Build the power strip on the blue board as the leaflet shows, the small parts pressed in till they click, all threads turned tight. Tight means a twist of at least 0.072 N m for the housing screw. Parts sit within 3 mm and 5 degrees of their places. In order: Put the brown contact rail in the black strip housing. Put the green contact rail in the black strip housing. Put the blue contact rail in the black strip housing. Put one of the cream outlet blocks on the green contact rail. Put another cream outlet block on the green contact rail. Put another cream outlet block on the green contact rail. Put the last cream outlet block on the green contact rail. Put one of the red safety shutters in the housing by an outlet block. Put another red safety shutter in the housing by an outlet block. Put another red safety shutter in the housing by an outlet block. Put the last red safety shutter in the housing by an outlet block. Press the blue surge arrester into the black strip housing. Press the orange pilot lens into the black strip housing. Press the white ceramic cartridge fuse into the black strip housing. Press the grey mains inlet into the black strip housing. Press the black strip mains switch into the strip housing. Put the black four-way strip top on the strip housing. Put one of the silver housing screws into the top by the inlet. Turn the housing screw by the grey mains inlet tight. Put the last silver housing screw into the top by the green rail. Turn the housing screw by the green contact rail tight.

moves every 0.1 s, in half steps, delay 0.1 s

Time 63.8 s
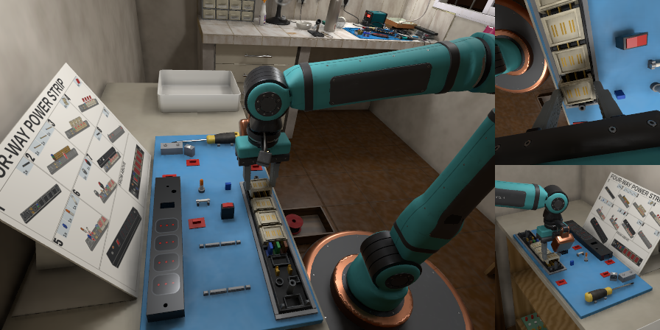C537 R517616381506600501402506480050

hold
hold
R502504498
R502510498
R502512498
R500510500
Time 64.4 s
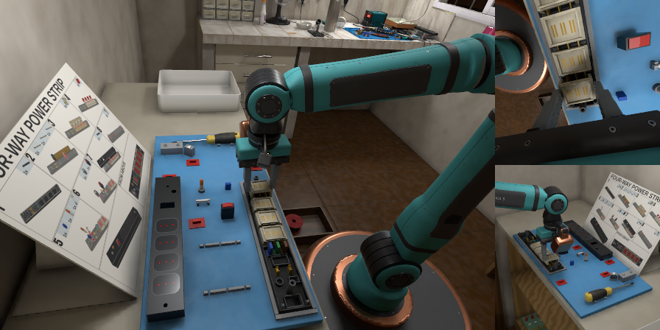C537 R517617381506600501402506480050

hold
R498502500
R500502500499500506500
R500506500498500510500
R504508501498500510500
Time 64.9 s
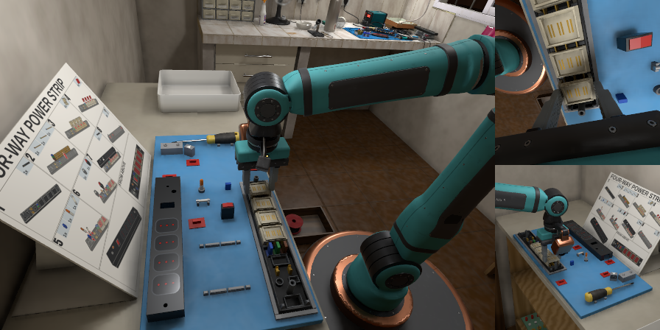C537 R517619381505600501402505480050

R504510501498500508500
R504508501
R502504500
hold
hold
R502500500500500500510
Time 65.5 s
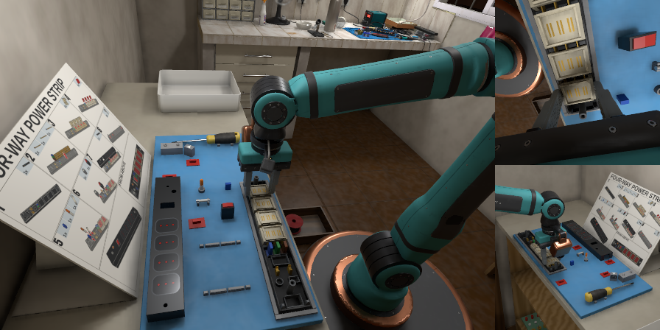C537 R517620381500600500402500480050

R502500500500500500507
hold
hold
hold
hold
R500478500500502500500
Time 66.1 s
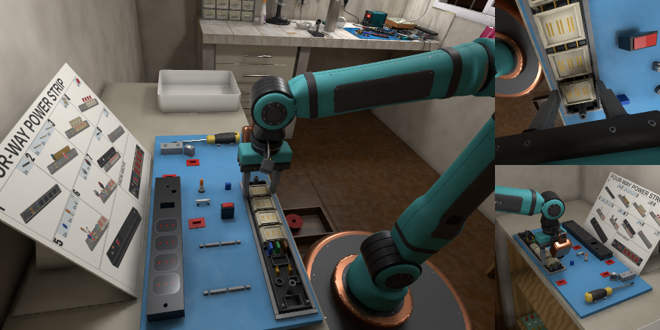C537 R517621381500600500402500480057

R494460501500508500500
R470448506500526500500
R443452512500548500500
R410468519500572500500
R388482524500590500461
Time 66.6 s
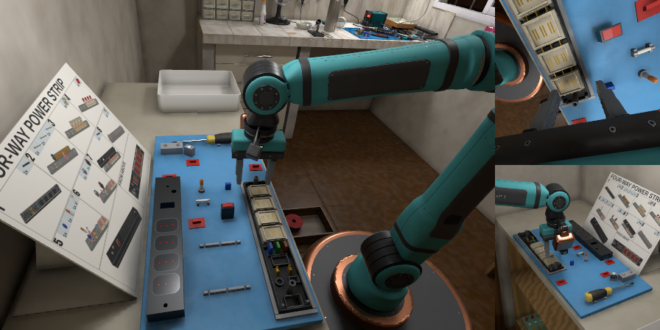C537 R511613383501600500400501498057

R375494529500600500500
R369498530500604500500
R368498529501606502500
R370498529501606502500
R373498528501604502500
